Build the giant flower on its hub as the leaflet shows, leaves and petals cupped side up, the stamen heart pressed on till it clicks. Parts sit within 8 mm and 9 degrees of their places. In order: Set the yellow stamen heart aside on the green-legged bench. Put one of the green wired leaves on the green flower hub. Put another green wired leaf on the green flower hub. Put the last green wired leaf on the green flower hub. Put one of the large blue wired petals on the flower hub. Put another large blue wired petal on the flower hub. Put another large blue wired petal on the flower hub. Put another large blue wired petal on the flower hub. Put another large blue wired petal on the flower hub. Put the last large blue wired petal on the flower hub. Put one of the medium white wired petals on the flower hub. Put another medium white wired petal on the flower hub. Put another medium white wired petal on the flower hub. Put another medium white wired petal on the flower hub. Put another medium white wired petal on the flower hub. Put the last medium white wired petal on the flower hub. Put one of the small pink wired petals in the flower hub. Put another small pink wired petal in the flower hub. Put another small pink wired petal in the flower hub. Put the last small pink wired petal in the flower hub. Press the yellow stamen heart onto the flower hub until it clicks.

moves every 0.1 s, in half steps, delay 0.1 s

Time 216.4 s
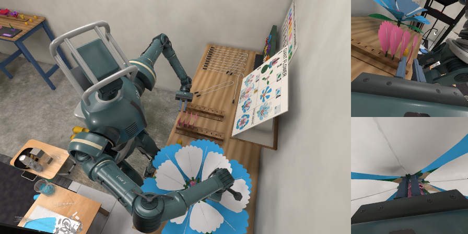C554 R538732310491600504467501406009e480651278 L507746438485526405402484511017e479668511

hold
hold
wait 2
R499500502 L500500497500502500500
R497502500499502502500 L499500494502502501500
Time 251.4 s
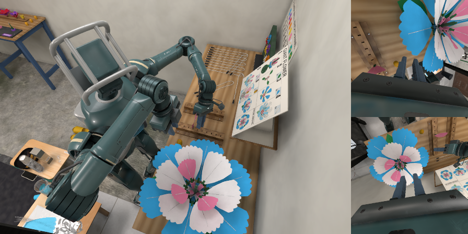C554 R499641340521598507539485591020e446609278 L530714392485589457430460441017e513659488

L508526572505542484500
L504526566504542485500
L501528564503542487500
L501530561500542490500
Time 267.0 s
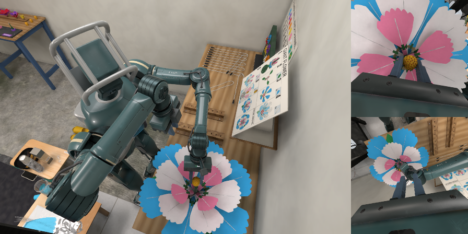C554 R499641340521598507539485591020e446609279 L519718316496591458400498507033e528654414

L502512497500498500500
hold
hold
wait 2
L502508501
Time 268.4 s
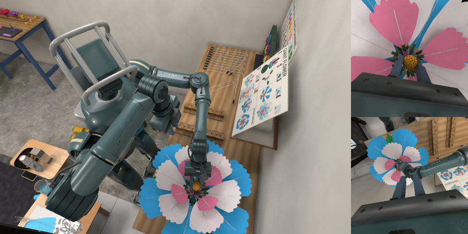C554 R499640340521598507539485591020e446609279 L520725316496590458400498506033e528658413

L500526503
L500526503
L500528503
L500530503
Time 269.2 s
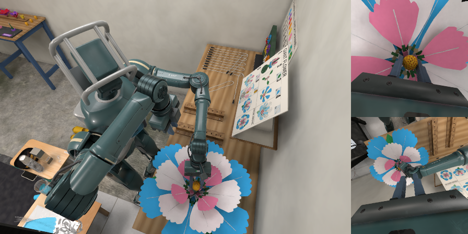C554 R499640340521598507539485591020e446609279 L520726316496590456400499507033e528659413

L500530503
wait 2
L502510501503500500500
L500516503504500501500
L500514503
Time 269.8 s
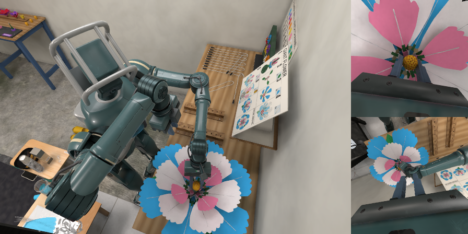C554 R499641340521598507539485591020e446609279 L520726316496590456400498507033e528659414

L500508503
L500502503
L500498503
hold
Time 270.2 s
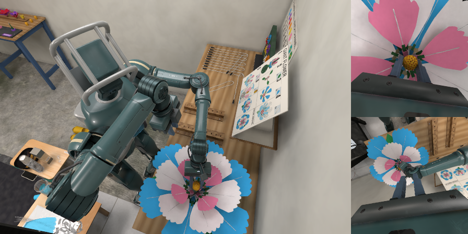C554 R499641340521598507539485591020e446609279 L520726316496590457400498507033e528659413

hold
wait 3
L500496503503500500511
hold
hold
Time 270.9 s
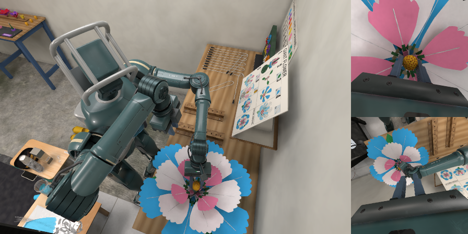C554 R499640340521598507539485591020e446609279 L520725316496591458400499507042e528659413

hold
L502494501
L500482507
L499466517
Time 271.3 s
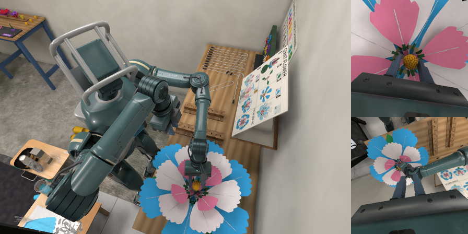C554 R499640340521598507539485591020e446609279 L520723317496591458400498507044e528657414

L500448526
L495428539
L483412555499500502500
L475410562
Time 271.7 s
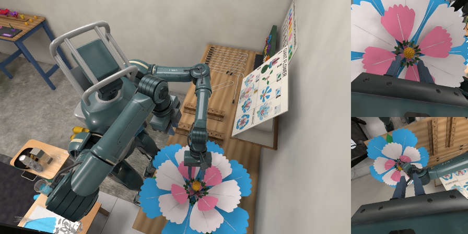C554 R499641340521598507539485591020e446609279 L518708326496591458400498507044e529649424

L473418558
L479436544
L485458529
L492478517
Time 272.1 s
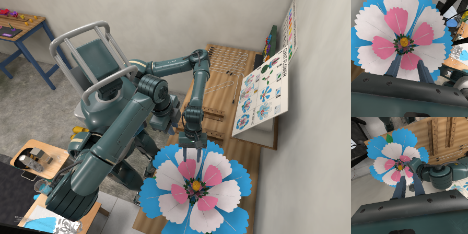C554 R499640340521598507539485591020e446609279 L514694336496591458400498506044e528641434

hold
hold
hold
hold
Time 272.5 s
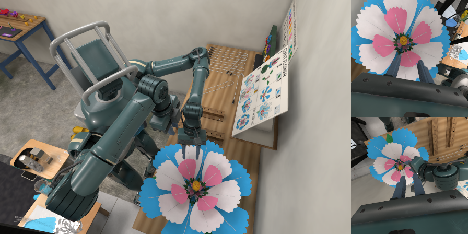C554 R499640340521598507539485591020e446609279 L514693337495591458400498507044e528641434

hold
hold
hold
hold
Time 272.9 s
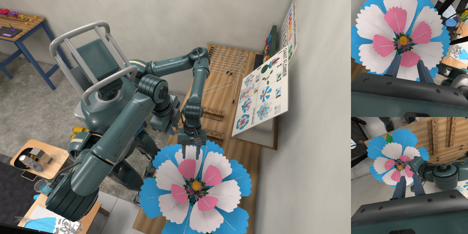C554 R499640340521598507539485591020e446609279 L514693337495591458400498507044e528641434

hold
hold
hold
hold
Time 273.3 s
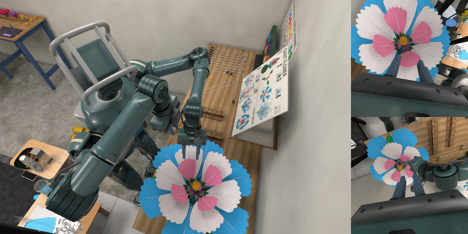C554 R499640340521598507539485591020e446609279 L514693337495591458400498507044e528641434

done
